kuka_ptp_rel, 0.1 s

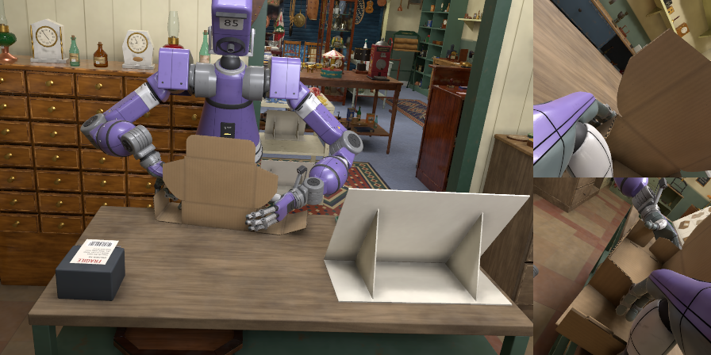R joints 41 53 -28 120 78 -74 -40, 373 -165 33, -1 -4 -100, 16 99 -4, 53, tips 15 12 125, 24 80 126, 6 81 125, -10 41 66. L joints 34 52 -41 103 141 -20 -4, 444 82 63, -7 -99 -10, -98 5 18, 96, tips 20 26 115, 20 -108 123, 4 -113 125, -14 -118 117. Torso joints 447. Base. Camera 1776 22 630, -94 7 -33, 5 100 7

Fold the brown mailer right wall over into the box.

R: PTP_REL {A1 1.29, A2 -0.43, A3 -0.35, A4 0.92, A5 -0.47, A6 -1.20, A7 1.85}
R: GRIP(52.3)
